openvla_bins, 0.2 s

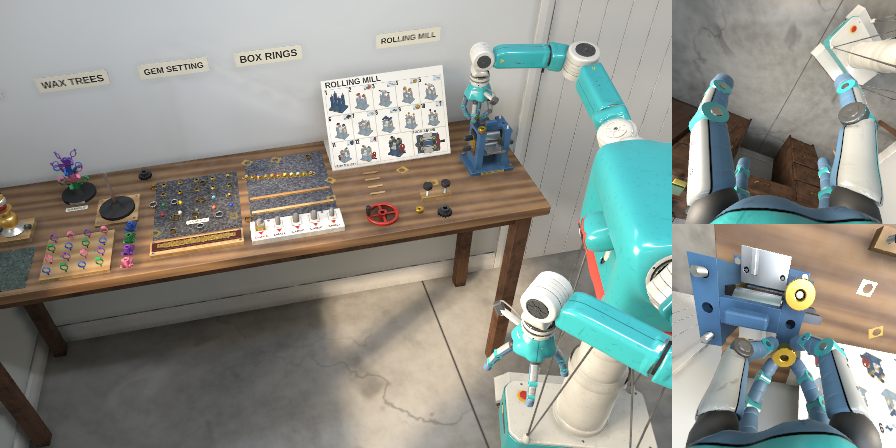R 456 -349 1968, 6 74 67, -92 -22 32, 23, tips 0 -17 124, 18 0 124, 0 19 124, -19 0 123. L 374 285 1188, 4 74 67, 13 -67 74, 126, tips 0 73 123, 73 0 123, 0 -73 123, -73 0 123. Base. Camera 1252, -5 -74 -67

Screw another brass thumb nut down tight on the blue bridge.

127 128 128 133 184 180 14 128 132 125 121 128 124 128 121 124 135 128 124 128 128 128 128 128 128 255 128 128 128 128 128 128 128 128 128 128 128 128 128 128 128
